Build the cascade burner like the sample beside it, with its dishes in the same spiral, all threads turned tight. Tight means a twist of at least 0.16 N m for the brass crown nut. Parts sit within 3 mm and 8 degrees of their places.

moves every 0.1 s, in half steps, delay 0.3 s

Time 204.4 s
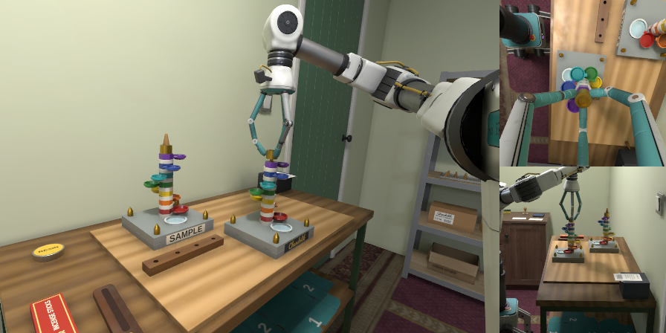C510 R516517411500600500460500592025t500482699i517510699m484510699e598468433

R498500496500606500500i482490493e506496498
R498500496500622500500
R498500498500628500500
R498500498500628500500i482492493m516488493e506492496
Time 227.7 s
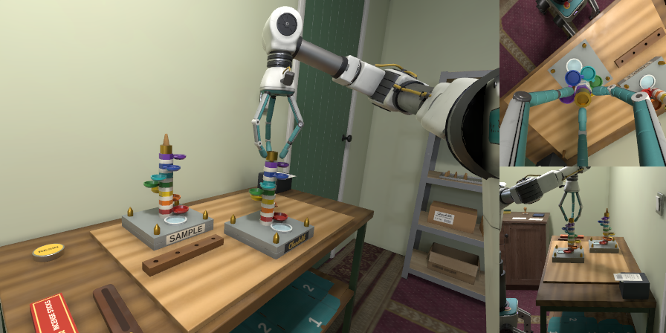C510 R516517411500600500402500521037t500475700i522513699m478512699e597470434

hold
hold
hold
hold
hold
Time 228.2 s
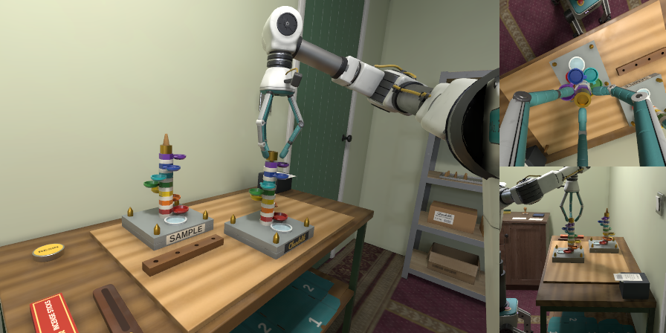C510 R515517411500600500401500512037t500475700i522513699m478512699e597471434

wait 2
R500500498500504500500t500506500i496498501m504498501
R500500498500512500500t500511500i491495501m509495501
R500498498500530500500t500506500i495497500m505497500
R500498496500552500500t500504498i496497498m504498498e508496498
R500498496500584500500t500508496i490494495m509494495
R500498496500610500500t500513495i484492494m515491494
R500496496500626500500m514491495e508490496
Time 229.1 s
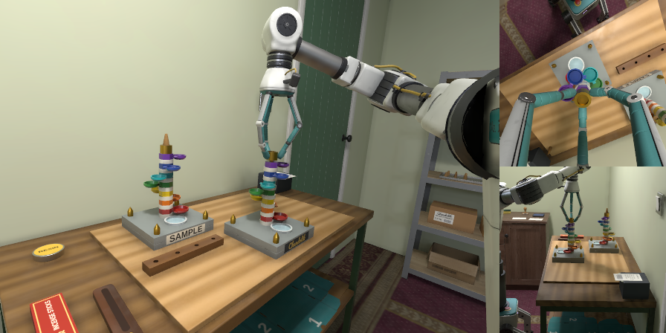C510 R516517411500600500403500523027t500480700i518510700m483510700e597470434

R500496496500632500500m513491495
R500496496500632500500
R500496496500634500500
R500496498500634500500e510492496
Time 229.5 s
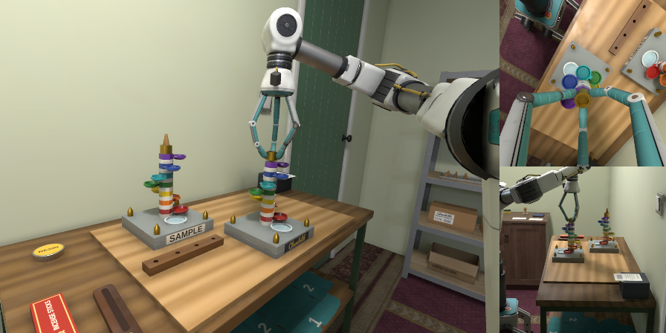C510 R516518411500600500437501578024t500481699i517509699m485509699e598468433

R500496496502634500500
R500496496502632500500
R500496496500632500500e510492496
R500496498500634500500
